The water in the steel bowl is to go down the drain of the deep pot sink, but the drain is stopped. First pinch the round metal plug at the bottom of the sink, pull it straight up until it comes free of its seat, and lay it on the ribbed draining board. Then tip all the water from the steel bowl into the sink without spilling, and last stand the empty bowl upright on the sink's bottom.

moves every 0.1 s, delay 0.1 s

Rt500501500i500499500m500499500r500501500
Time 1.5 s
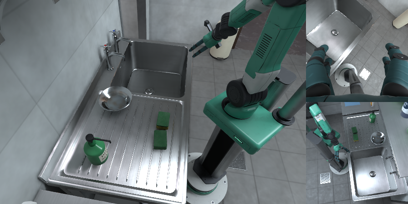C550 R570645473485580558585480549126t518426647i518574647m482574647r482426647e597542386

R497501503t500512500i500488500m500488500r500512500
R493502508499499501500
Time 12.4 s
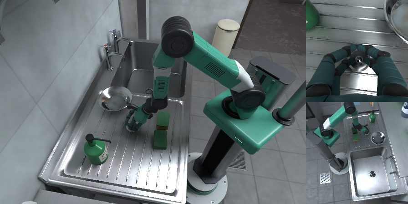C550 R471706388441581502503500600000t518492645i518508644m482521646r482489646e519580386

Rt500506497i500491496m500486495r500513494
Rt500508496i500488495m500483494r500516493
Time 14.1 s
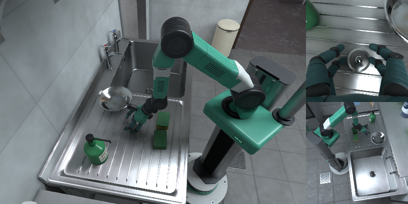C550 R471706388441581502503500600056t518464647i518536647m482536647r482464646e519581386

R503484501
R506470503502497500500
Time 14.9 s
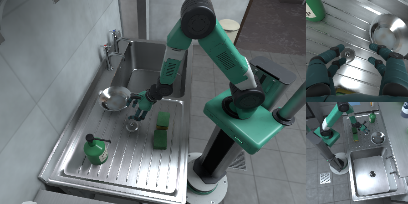C550 R476688395439579506476475594056t518464647i518536647m482536647r482464646e534565390

R504499529528473499500
R505499527528474498500
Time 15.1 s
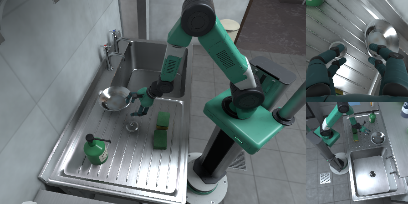C550 R476687401438578508460459582056t518464647i518536647m482536647r482464646e534565393

R505499527528474498500
R505500526527475497500
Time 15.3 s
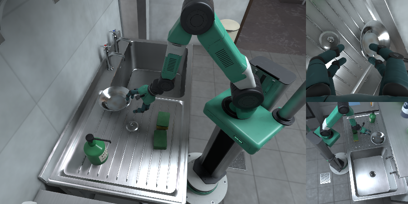C550 R477687407437577512446446565056t518464647i518536647m482536647r482464646e534565396

R505499524524478497500
R505499518518483497500
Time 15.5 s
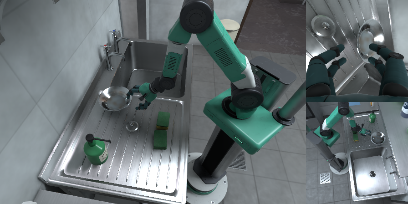C550 R478687412436576515436437544056t518464647i518536647m482536647r482464646e535566399

R504499512512489498500
R501500505506495499500
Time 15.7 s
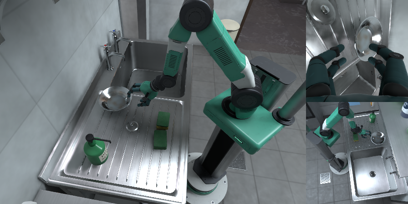C550 R479687416436575517430434527056t518464647i518536647m482536647r482464646e535566401

hold
hold
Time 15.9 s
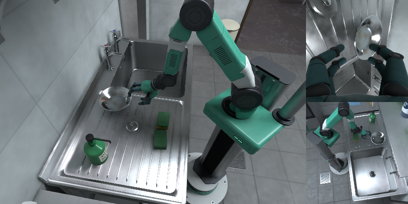C550 R480687417436575518428433521056t518464647i518536647m482536647r482464646e535566402

hold
R498503501500500501500t500505500i500495500m500495500r500505500
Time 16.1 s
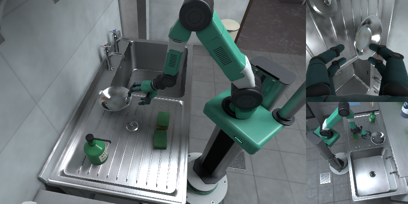C550 R479687417436574518428433520056t518464647i518536647m482536647r482464646e535566402

R495508502
R490516504501500503500t500505500i500495500m500495500r500505500
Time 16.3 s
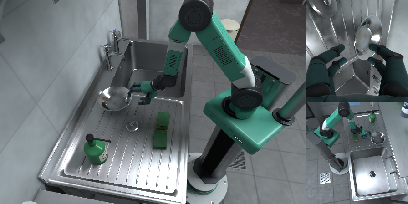C550 R479687418435574518429433520052t518466647i518534647m482534647r482466647e535566402

R486522506501500504500t500505500i500495500m500494500r500505500
R484525506502500505500t500505500i500494500m500494500r500505500
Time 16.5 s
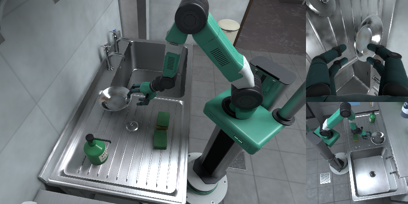C550 R477691418434573518430431520046t518469647i518531647m482531647r482469647e532569403

R484524506501500505500t500505500i500494500m500494500r500505500
R485522505502500506500t500505500i500494500m500494500r500505500
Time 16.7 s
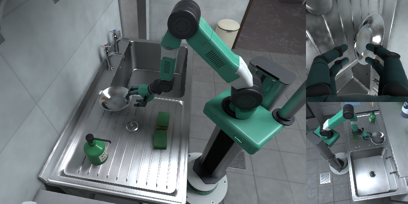C550 R474696420432570519432429519039t518473647i518527647m482527647r482472647e527575405

R486520504501500506500t500505500i500494500m500494500r500505500
R489516503501500505500t500505500i500494500m500494500r500505500
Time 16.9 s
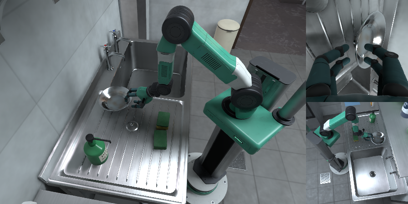C550 R471700421429567520435426518032t518476647i518524647m482524647r482475647e522581406

R492512502501500504500t500505500i500494500m500494500r500505500
R496506501502500504500t500505500i500494500m500494500r500505500
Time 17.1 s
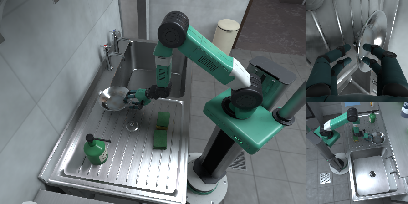C550 R468703421427565520437424518026t518479647i518520647m482520647r482478647e519585407

R499503500502500505500t500505500i500494500m500494500r500505500
R501501500501500505500t500505500i500494500m500494500r500505500
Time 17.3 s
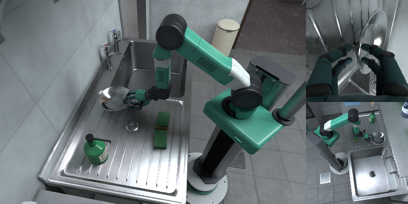C550 R468704422425563521439422517019t518482647i518517647m482517647r482481647e517588408

R501500500501500505500t500505500i500494500m500494500r500505500
R500500500501500506500t500505500i500494500m500494500r500505500
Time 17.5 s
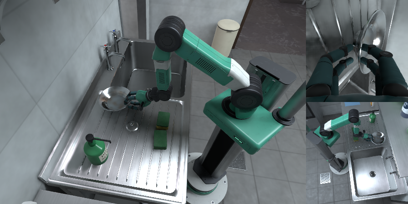C550 R468704422423560522442420516013t518485647i518514647m482514647r482484647e516590408

R501501499502500506500t500505500i500493499m500494499r500505500
R501502499502500505500t500505500i500498499m500498499r500505500
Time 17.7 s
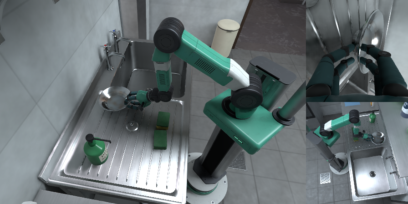C550 R468703422421557522445418516007t518489647i518512648m482511648r482487647e515592408

R501502500502500505500t500505500i500499499m500499499r500505500
R501502500501500505500t500505500r500505500
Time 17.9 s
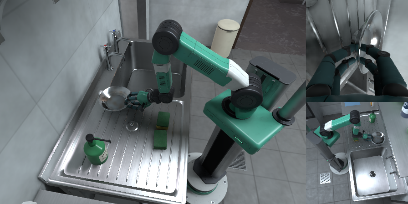C550 R468703422419554523448416514003t518492647i518511647m482511647r482489647e514594408

R501501500501500505500r500505500
R501501500t500504498i500492497m500492497r500506497
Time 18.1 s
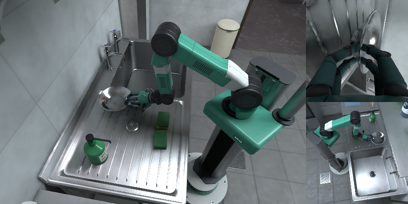C550 R468704422417551523451414514002t518494647i518512647m482511647r482492647e513596409

Rt500512493i500478490m500479490r500517490
R501500500500500501500t500520488i500467481m500468481r500527482
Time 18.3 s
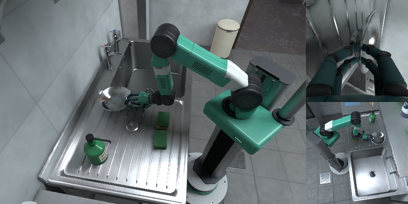C550 R468704422416549524453413513000t518495646i518511647m482511647r482494646e512598409

Rt500522486i500465478m500466478r500530480
R500500500m500467479r500529481
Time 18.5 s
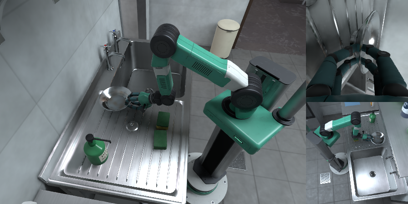C550 R468704422416549524453413513000t519496646i518509647m482509646r482495645e512598409

hold
Rt500520487
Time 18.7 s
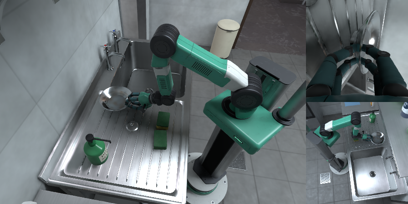C550 R468704422416549524453413513000t519497645i518509647m482509646r482495645e512598409

hold
R499500500
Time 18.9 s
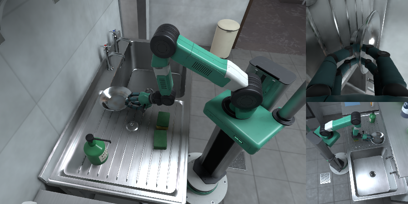C550 R468704422416549524453413513000t519497645i518509647m482509646r482495645e512598409

hold
hold
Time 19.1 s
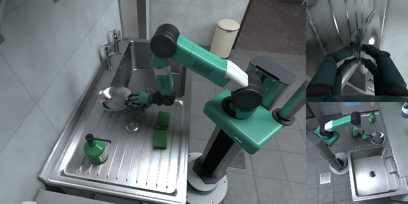C550 R468704422416549524453413513000t519497645i518509646m482509646r482495645e512598409

R499498500501500502500
R499494500501500504500
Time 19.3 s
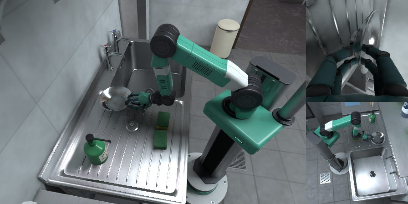C550 R468704422416549524453413513000t519497645i518509646m482509646r482495645e512598409

R500488500501500506500
R501482500502500507500
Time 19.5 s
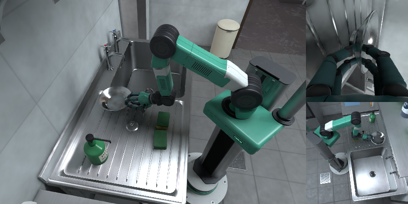C550 R468703421415546524455411513000t519497645i518509647m482509646r482495645e512599409

R501478500502500506500
R500478500
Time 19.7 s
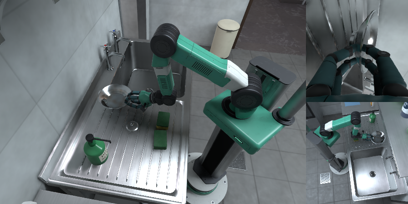C550 R468699422413543525459410511000t519497645i518509647m482509646r482495645e512598409

R500482500
R500488500
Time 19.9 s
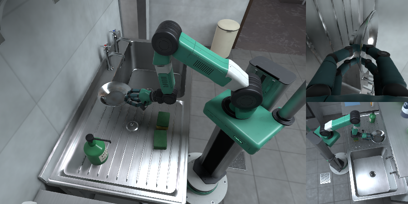C550 R468695422412541525460409511000t519497645i518509647m482509646r482495645e514595408

hold
hold
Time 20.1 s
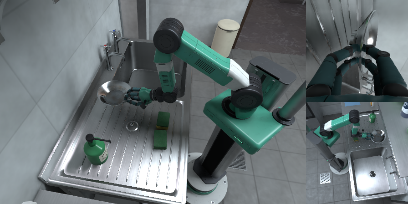C550 R468693422412541525460409511000t519497645i518509647m482509646r482495645e515592408

R500499500
hold
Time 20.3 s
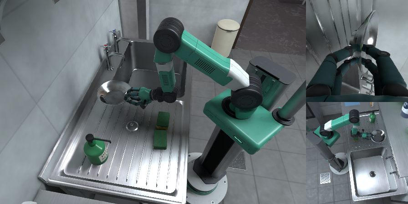C550 R468693421412541525460409511000t519497645i518509647m482509646r482495645e515592408

hold
hold
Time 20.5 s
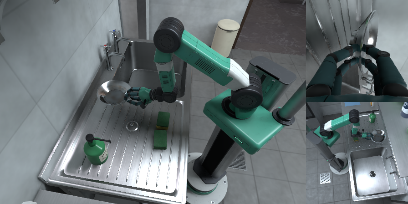C550 R468693422412541525460409511000t519497645i518509647m482509646r482495645e515591408

hold
hold
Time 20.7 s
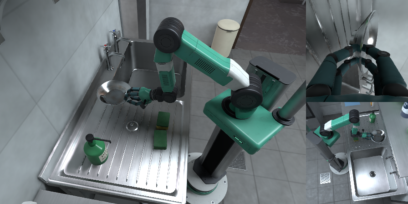C550 R468693422412541525460409511000t519497645i518509647m482509646r482495645e515591408

hold
Rt499520488i500465477m500467478r500529482
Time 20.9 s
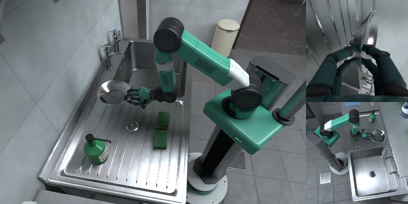C550 R468693422412541525460409511000t519497645i518509647m482509646r482495645e515591408

hold
hold
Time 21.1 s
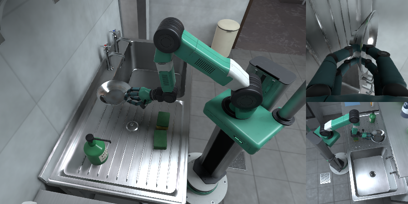C550 R468693422412541525460409511000t518497645i518509646m482509646r482495645e515591408

hold
hold
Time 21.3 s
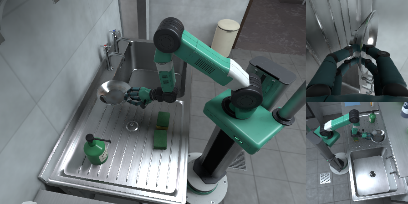C550 R468693422412541525460409511000t518497645i518509646m482509646r482495645e515592408

hold
hold
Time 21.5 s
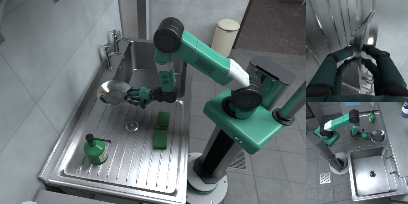C550 R468693422412541525460409511000t518497645i518509646m482509646r482495645e515592408

R502499503500501501500
R505498507
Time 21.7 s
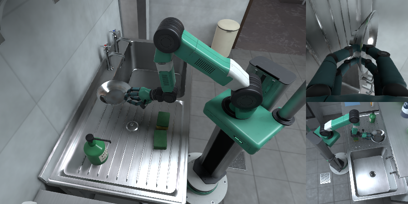C550 R468693422412541525460409511000t518497645i518509646m482509646r482495645e515592408

R510497514500503501500
R514497520500505501500
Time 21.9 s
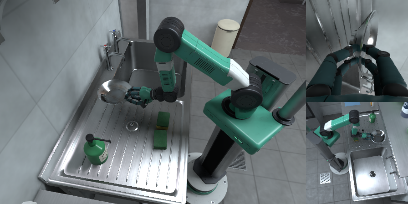C550 R469692423413541526460409512000t518497645i518509646m482509646r482495645e516591409

R520497528500507501500
R525498534501508501500
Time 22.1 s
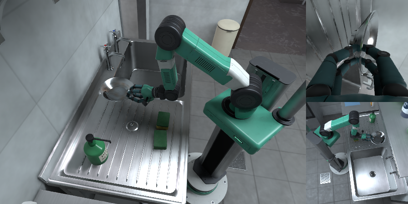C550 R472692428414541529461409513000t518497645i518509646m482509646r482495645e517591412

R528499540501509501500
R530501543500510501500
